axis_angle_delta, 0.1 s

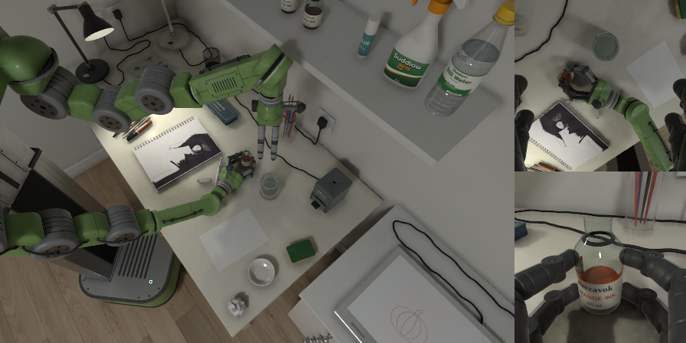R 587 305 34, 40 90 -16, 91 -41 0, 35, tips 18 -26 146, 18 25 146, -18 25 146, -18 -26 146. L 681 199 357, 0 0 -100, 0 -100 0, 126, tips 18 74 147, 18 -74 147, -18 -74 147, -18 74 147. Camera 707 -339 1081, -6 49 -87, 99 10 -1

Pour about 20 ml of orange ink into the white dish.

right position: 0.0 0.0 0.0; gripper: 2.0; thumb: 0.0 3.2 -1.5; index: 0.0 -4.4 -2.5; middle: 0.0 -4.4 -2.5; ring: 0.0 4.5 -2.5
left position: 0.0 0.0 0.0; rotation: 0.69 -0.72 0.00 0.1
